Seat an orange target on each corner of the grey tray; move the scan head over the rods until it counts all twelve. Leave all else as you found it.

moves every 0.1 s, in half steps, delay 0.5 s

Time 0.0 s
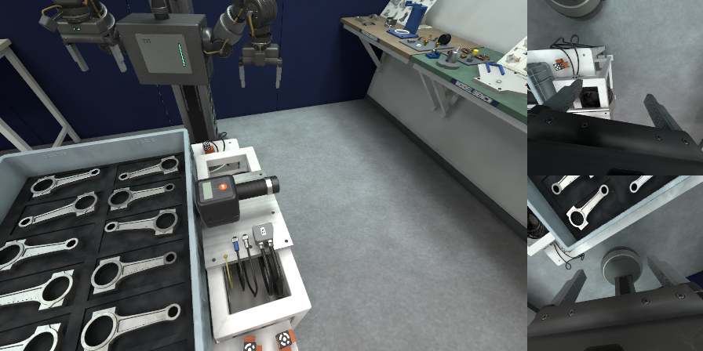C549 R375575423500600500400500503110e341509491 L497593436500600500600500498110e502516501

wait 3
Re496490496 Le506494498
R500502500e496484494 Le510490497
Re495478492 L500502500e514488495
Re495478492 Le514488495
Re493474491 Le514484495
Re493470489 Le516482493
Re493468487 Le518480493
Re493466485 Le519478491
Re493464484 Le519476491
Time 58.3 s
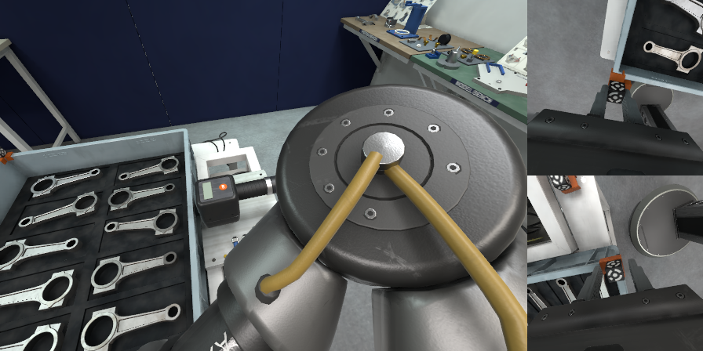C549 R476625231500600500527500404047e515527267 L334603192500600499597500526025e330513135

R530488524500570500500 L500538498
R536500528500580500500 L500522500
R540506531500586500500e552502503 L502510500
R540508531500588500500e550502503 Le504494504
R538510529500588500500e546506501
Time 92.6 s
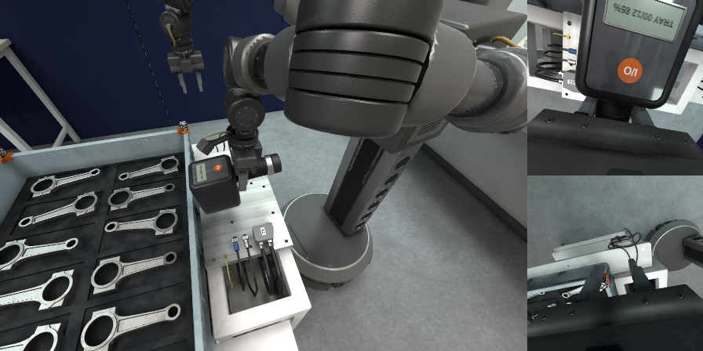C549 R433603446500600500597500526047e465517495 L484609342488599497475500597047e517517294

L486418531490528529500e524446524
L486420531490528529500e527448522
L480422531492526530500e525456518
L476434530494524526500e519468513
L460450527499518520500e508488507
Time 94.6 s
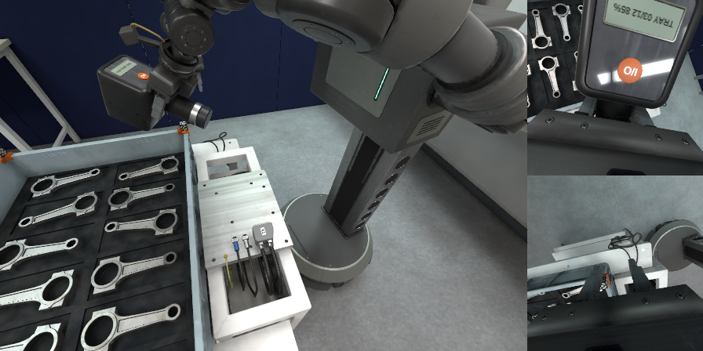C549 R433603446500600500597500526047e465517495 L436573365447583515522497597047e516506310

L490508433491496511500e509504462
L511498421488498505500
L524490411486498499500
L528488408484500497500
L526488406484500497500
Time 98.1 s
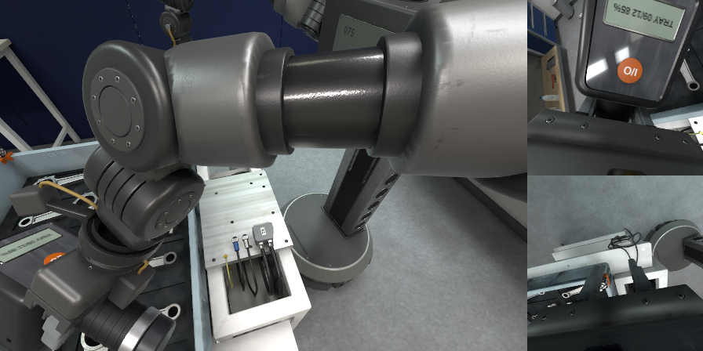C549 R433603446500600500597500526047e465517495 L442580260445575465523555581047e538510269

L558434558507492478500
L558430560507492478500e503434550
L560430560507490478500e506426561
L560436562507490482500e512424563
L558448568509492489500e519438545
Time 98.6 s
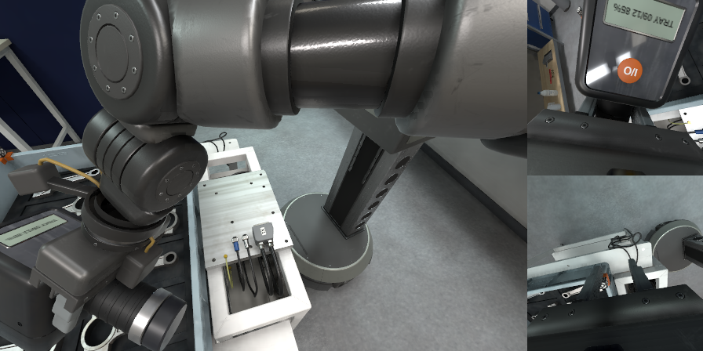C549 R433603446500600500597500526047e465517495 L447574264450579465524551583047e539505271

L551468574512496499500e527456518
L543488579513500509500
L536504585517502517500
L534516588518504523500
L532520592518504527500
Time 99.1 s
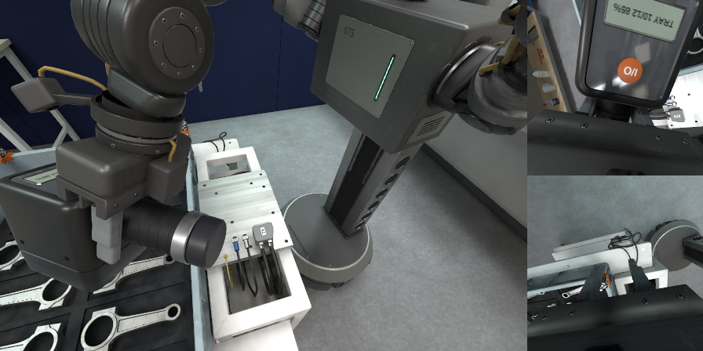C549 R433603446500600500597500526047e465517495 L461560278470589467526542587047e540489284

L532522594518504527500
L530522596518502527500
L528526590518502523500
L527532582517498517500
L523542572518492507500
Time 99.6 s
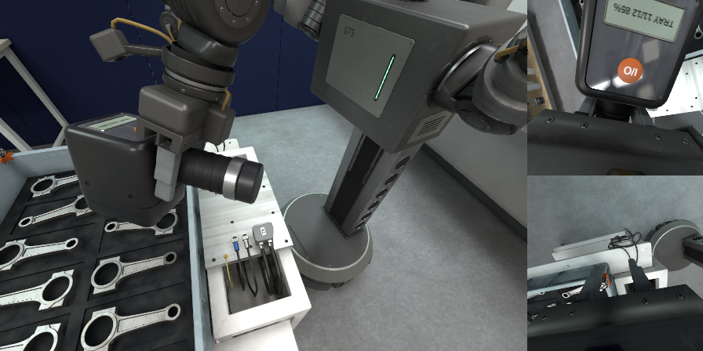C549 R433603446500600500597500526047e465517495 L470558297464590476524534591047e546484282

L520552561516482497500e455512537
L517564551517476487500e449518543
L513568543515472481500
L513572539515472479500
L513570539515470479500
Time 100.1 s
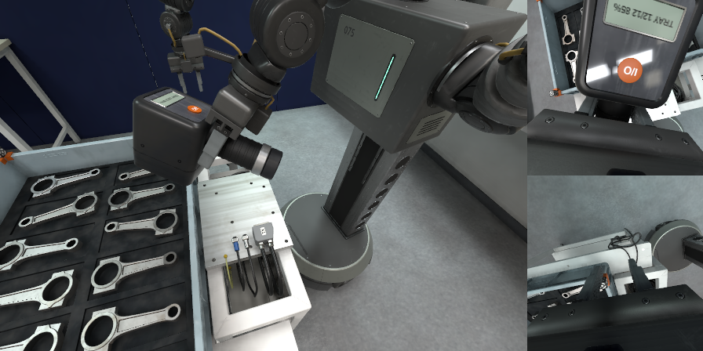C549 R433603446500600500597500526047e465517495 L477566318447584489519525595047e546487279

L513570539515470479500
L513572539515472479500
L511574539513474479500
L510576533511476483500
L506580524509482489500e463560520
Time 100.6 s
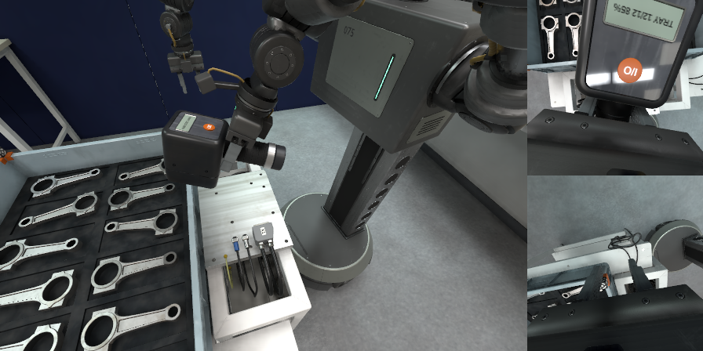C549 R433603446500600500597500526047e465517495 L480582330460591490501511599047e533492288

L507582516506488494500e467570510
L503578508e472574506
L504562502500498502500e480560503
L502544500e488538503
L500522500e494518506
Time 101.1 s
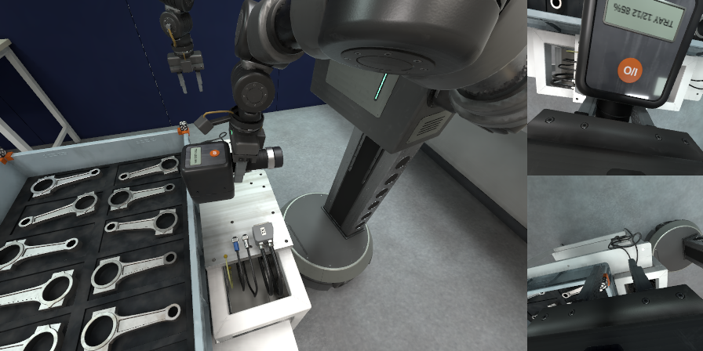C549 R433603446500600500597500526047e465517495 L483601339482598495479501598047e521506294

Le498506504
hold
L502492500
hold
hold
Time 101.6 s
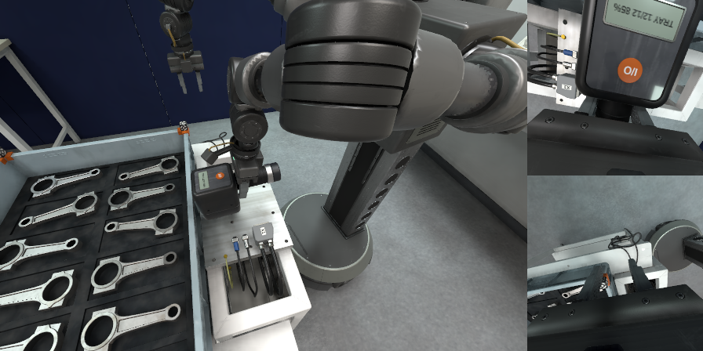C549 R433603446500600500597500526047e465517495 L483620341486599496474500596047e515522295

hold
hold
hold
hold
L500492500
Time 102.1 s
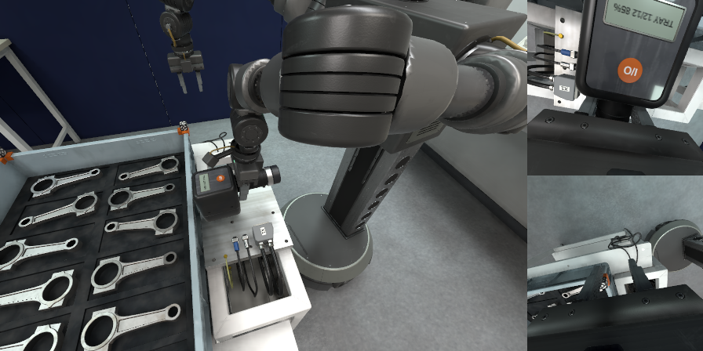C549 R433603446500600500597500526047e465517495 L484621341486599497474500597047e515523295

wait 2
L502506500
L502518500
L502530500
L500530500
L500528500
L500520502
L502512502
L502506502
hold
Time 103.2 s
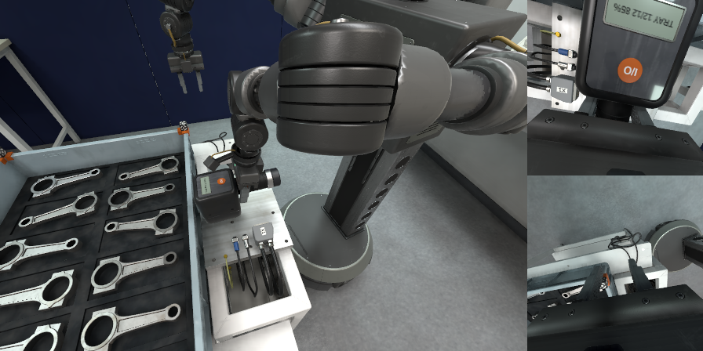C549 R433603446500600500597500526047e465517495 L484625341486599497474500597047e514526295

L502502500
hold
hold
L500506500502500494528
hold
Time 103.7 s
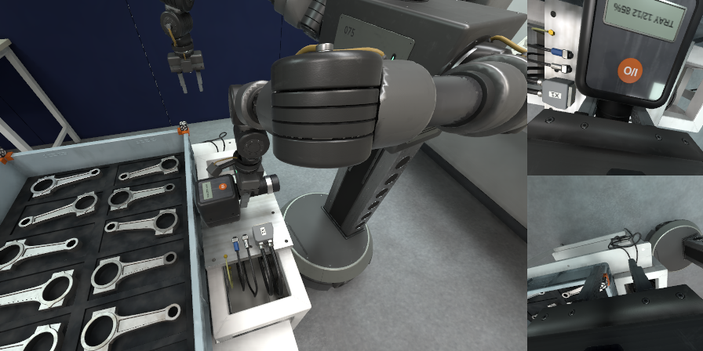C549 R434603446500600500597500526047e465517495 L483630341484599495474500596047e513530296

hold
hold
hold
hold
L502488500500500498500
L502468500500500496500
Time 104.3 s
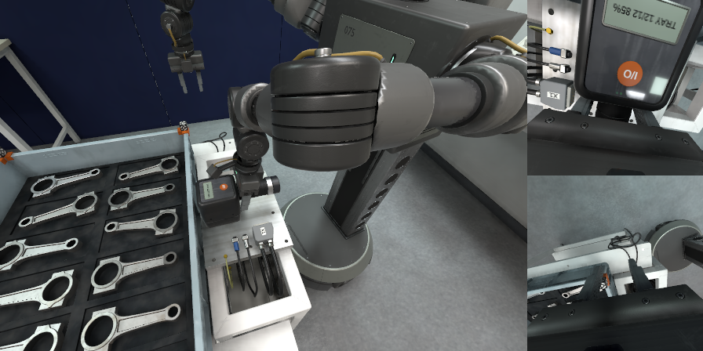C549 R434603446500600500597500526047e465517495 L483631341485599496474500596067e513531296

L502442500500500494500
L502422500503500490500e514438499
L504406500503500488500
L504398500503500488500
L504400500503500488500
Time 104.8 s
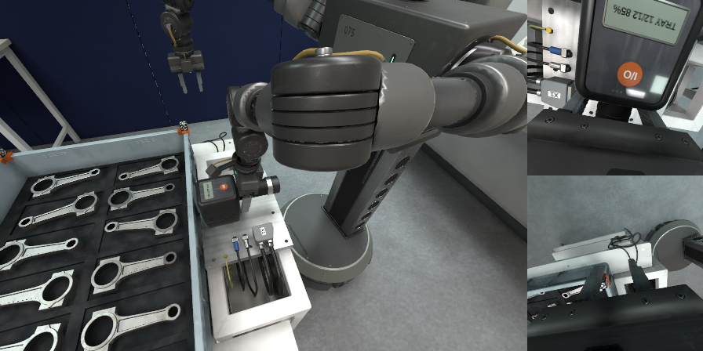C549 R433603446500600500597500526047e465517495 L484630341487599496474500596075e513530296

L502410500503500488500
L502428502503500490500
L502450502502500494500
L500470500
L500488498500500498500
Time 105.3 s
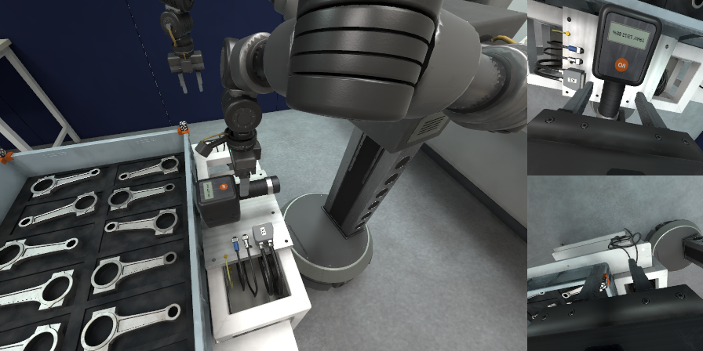C549 R434603446500600500597500526047e465517495 L484610342494600498474500596075e517516295

L500496498
hold
hold
hold
hold
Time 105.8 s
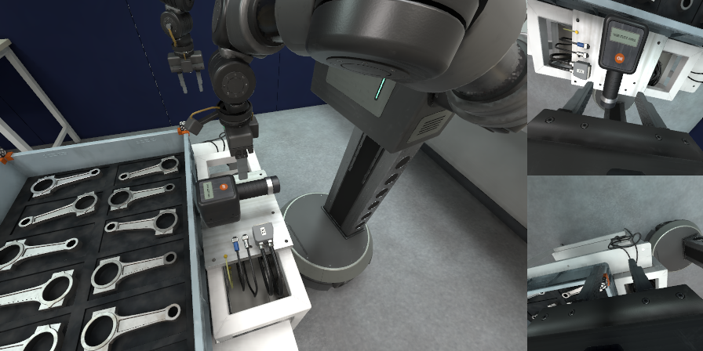C549 R434603446500600500597500526047e465517495 L485596342500600500474500596075e520507295

hold
hold
hold
hold
hold
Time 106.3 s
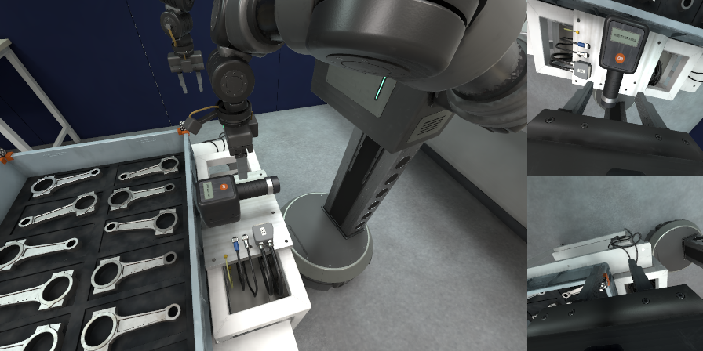C549 R434603446500600500597500526047e465517495 L485596342500600500474500596075e520506296

hold
hold
hold
hold
hold
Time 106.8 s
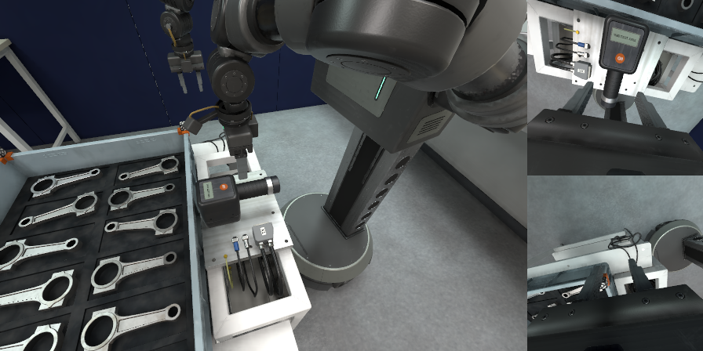C549 R434603446500600500597500526047e465517495 L485596342500600500474500596075e520506296

done
